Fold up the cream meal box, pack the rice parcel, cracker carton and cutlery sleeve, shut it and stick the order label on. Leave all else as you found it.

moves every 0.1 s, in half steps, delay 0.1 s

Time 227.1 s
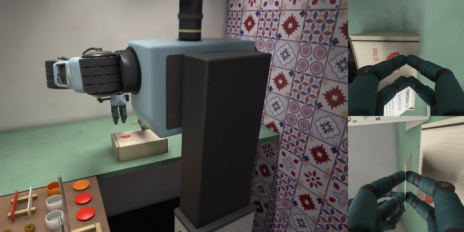C522 R473613511464540584516592463000t518494630i519505630m481504631r481493631e555581507 L447615520500600500460500592000t519507630i519494630m481495630r481508630e419545451

R508560485515500508500 L607514542
R509546484515500508500 L591530531
R508532485513500506500 L566548515
R502518489 L540560501
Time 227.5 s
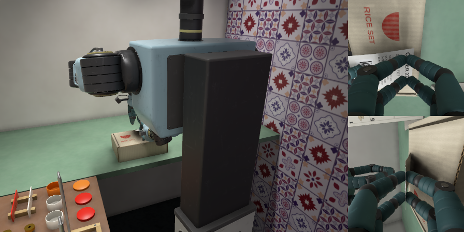C522 R474622509463530588512595472000t518494630i519505630m481504631r481493631e554584503 L464620527500600499460501592000t519507630i519494630m481495630r481508630e432548459

L519560494
L504550494
L500538494
L501522497
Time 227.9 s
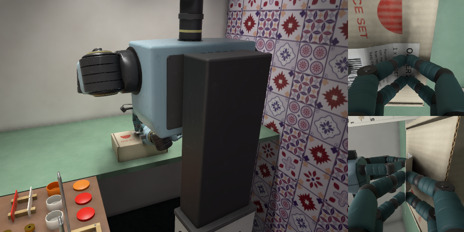C522 R474623508463529588511596473000t518494630i519505630m481504631r481493630e554585502 L466629526500600500460500592000t519506630i519494630m481495630r481508630e436553459

Lt500497499i500507498m500506498r500494498
L501512496500502500500t500493497i500513494m500512494r500488495
Lt500490496i500516492m500515492r500485493
hold
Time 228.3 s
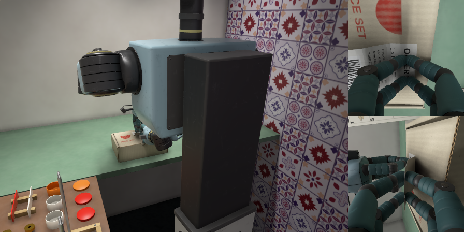C522 R474623508463529588511596473000t518494630i519505630m481504631r481493631e554585502 L466629526500600501461499592000t519506630i519495630m481496630r481507629e436553459

Rt500507497i500491496m500489495r500512494 Lt500490496i500516493m500515493r500485494
Rt500502499i500497499m500496499r500504498
Rt500499500i500501500m500501500r500499500
Rt500497500i500503500m500503500r500497500 Lr500485493
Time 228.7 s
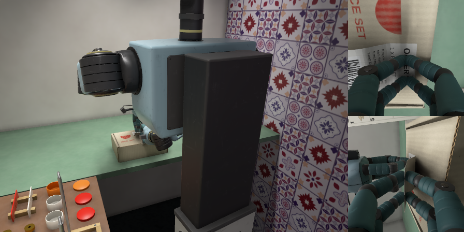C522 R474623508463529588511596473000t518492631i519506630m481505631r481492631e554585502 L466629526500600501461499592000t519506630i519495630m481496630r481507630e436553459

Rt500495500i500505500m500505500r500495500 Lt500489496i500517492m500515492r500484493
Rt500489500i500512501m500514500r500490500
Rt500492500i500509501m500515499r500492500
Rm500514499
